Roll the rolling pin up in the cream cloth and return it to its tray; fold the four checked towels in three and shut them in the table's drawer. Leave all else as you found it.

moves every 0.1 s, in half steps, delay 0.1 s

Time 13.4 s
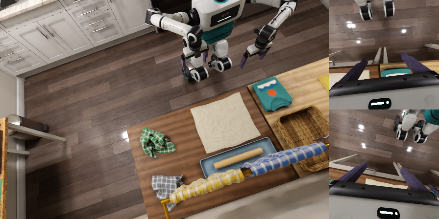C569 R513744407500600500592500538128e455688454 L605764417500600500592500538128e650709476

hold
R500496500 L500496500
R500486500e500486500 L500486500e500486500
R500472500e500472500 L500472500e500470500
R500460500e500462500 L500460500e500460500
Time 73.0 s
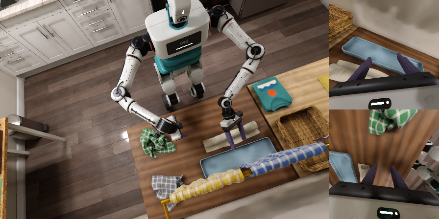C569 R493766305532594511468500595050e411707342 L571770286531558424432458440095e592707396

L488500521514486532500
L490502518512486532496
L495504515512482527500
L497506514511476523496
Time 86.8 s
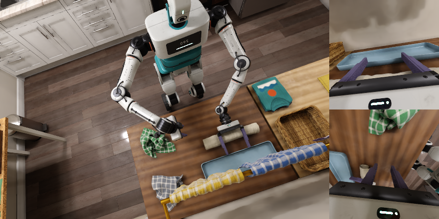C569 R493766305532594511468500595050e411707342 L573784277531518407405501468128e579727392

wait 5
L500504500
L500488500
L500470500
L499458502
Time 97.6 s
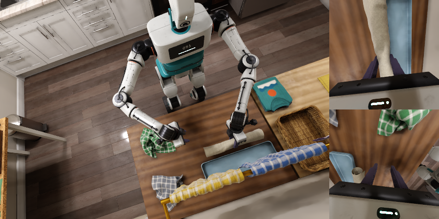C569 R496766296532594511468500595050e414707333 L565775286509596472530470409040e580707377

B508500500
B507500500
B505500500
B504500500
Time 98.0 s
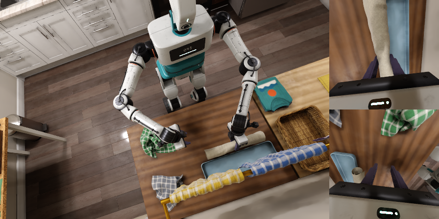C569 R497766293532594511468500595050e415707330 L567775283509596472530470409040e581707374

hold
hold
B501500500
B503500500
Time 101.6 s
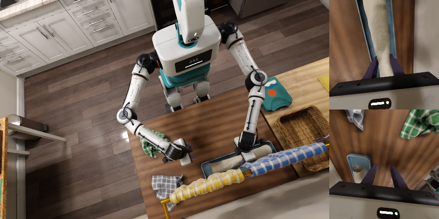C569 R504766274532594511468500595050e422707311 L573781263509596472530471409040e585710355

L500532500503498499500
L497530503504500501500
L498526506504500501500
L498520506504500501500
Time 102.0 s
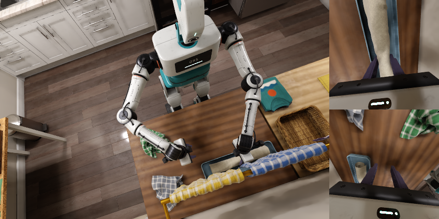C569 R504766274532594511468500595050e422707311 L573788264509596475531473409040e582713354

L497510509504500501500
L495502513504500501500
L494500519504500501500
L493500521506500502500
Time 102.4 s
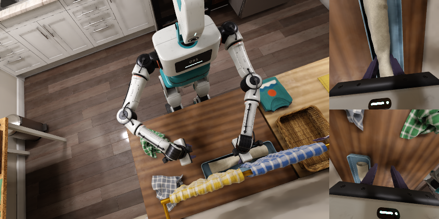C569 R504766274532594511468500595050e422707311 L572789266508597477531476408040e583714354

L492500523506500502500
L493500525506500502500
L493500521506500502500
L495502515
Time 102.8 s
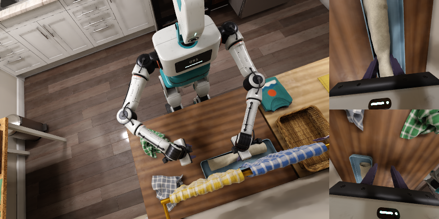C569 R504766274532594511468500595050e422707311 L571789270507598481531480407040e586714356

hold
L499504504502500501500
L499504502
hold
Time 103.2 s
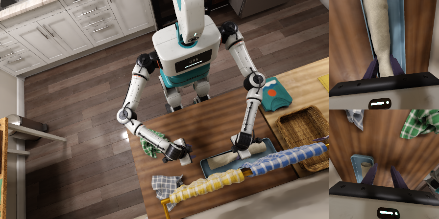C569 R504766274532594511468500595050e422707311 L570789271506598481531481407040e586715356

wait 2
L499502502
L499502502500500500510
L499500502500500500509
L499494502
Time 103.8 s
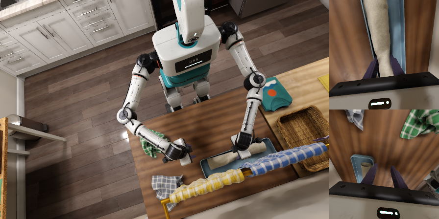C569 R504766274532594511468500595050e422707311 L570789271506598481531480407048e586714356

L498488506
L498472506
L497458508
L497446509e518464502
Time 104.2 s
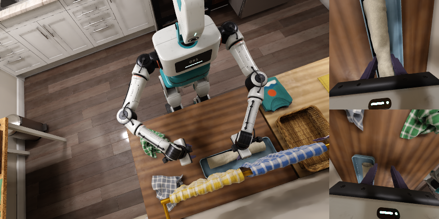C569 R504766274532594511468500595050e422707311 L570784272506598481531480407049e589712356

L496438511e518460502
L497448509e511474499
L500476506
hold
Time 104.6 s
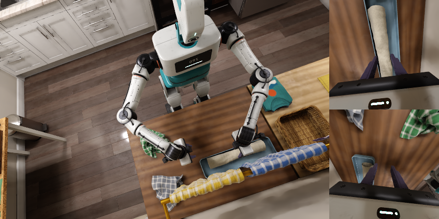C569 R504766274532594511468500595050e422707311 L569774274506598481531480407049e592706357

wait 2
L498500499
hold
L498500499
L498500499
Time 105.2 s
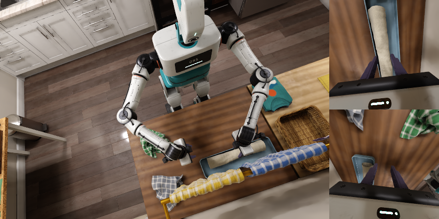C569 R504766274532594511468500595050e422707311 L569774274506598481531480407049e592706357

hold
hold
R508494501487502502500 L506492513492500497500
R518490504471504505500 L514484528483500494500
R523484508466506505500 L519480536479500493500
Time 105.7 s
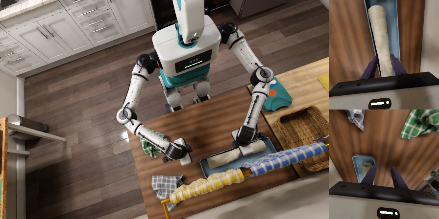C569 R505765274531595504469506595050e420705312 L570773276508597477531476408049e599706361

R523484506467506504497 L516480533479500493497
R520486503467506504500 L515480530479500493500
R522484503467504504500 L515480530481500494500
R523482506466504505500 L514478528481500494500
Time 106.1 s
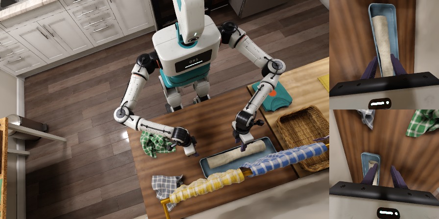C569 R510762275528594478473529592050e419703312 L573768283513591462529460413046e611705370

R524482504466506505496 L514478526479500493500
R522482503467506504500 L515478524479500493500
R522482503467504504500 L515478524481500494500
R520480503466504505500e533488490 L514478520481500494500
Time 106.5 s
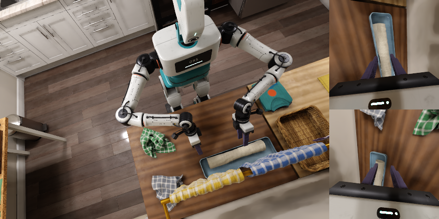C569 R515758276524586454475551582046e424701310 L577763289518583448527445421046e618705378

R522480503467506504500e539486490 L515478518479500493497
R524480504467504497500 L516476516474500491500
R526478505467502493500 L516474514470500490500e521506532
R526476505465500490497 L515470512466500488500e521502532
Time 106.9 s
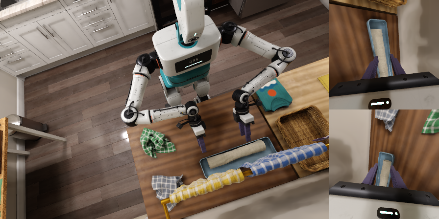C569 R520753277522571433478570568046e432700309 L580758293523571433523430433043e624705386

R525476507466500488500 L515470512466500488500e519510532
R525476507466500488500 L515470512466500488500
R525474507466500488500 L515468512466500488500
R525476507465500490500 L513468511466500488500
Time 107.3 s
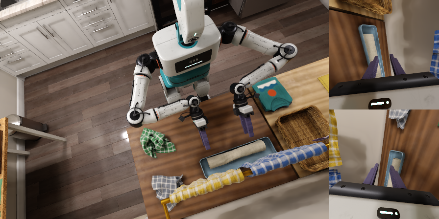C569 R525748278527550418484587547043e438703308 L583752296528550418516413453043e627709393

R525474507465500490500 L514468509466500488497
R525474507466500488500 L514466509466500488497
R525472507466500488500 L513466511466500488500
R525472508465500490497 L513466511464500488500
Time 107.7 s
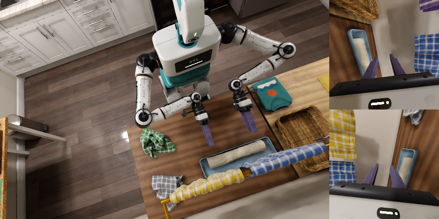C569 R531742280531525408493597523043e447707308 L586744298531525408508403476043e629714398

R524474510465500490500 L514466509464500488500
R524472510464500488500e547510505 L513464506466500488500e501514511
R522474510468500489500 L511466506468500489500e500510506
R513484506481500494500 L505478504479500493500
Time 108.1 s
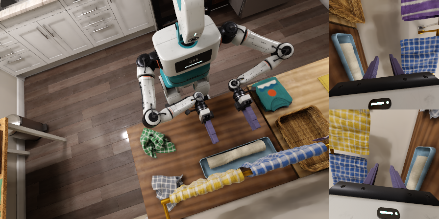C569 R536736282532497405501600497040e457710309 L589737300532498405499400502040e629717401

R504496501
hold
R500500500500500500500
hold
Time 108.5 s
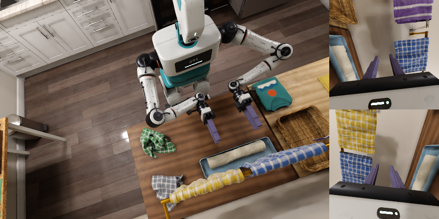C569 R537735283531491405503600492040e458710309 L589735300532491406497400508040e629718401

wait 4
L502500501
hold
hold
hold
R517492481485500495500 L513492479485500495500
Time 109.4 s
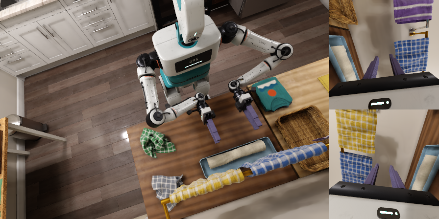C569 R537735283531491405503600492040e458710309 L589735300532491406497400508040e629718401

R532484462470500490500e514532507 L524486460469500492497
R538482456465498490500e511554512 L529486453465500490500
R536480457465500490497e510554514 L524480455466500488500
R533474460464500488500e525538515 L522474459466500488500
